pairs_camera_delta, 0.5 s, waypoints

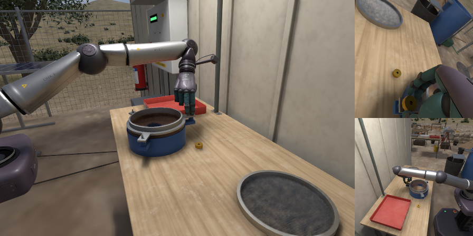R 49 -30 739, 4 92 38, -14 38 -91, 27, tips 15 25 124, 24 67 125, 6 68 125, -10 41 66, -21 40 59. Base. Camera 1162, -4 -92 -39

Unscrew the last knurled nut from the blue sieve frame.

position x=+0 y=+0 z=+0 grip=-10 thumb thumb_x=+0 thumb_y=+6 thumb_z=-1 index index_x=-1 index_y=-7 index_z=-1 middle middle_x=+0 middle_y=-7 middle_z=+0 ring ring_x=+0 ring_y=+0 ring_z=-1 little little_x=-1 little_y=+0 little_z=-1 | base forward=+0 left=+0 turn_left=+0.0
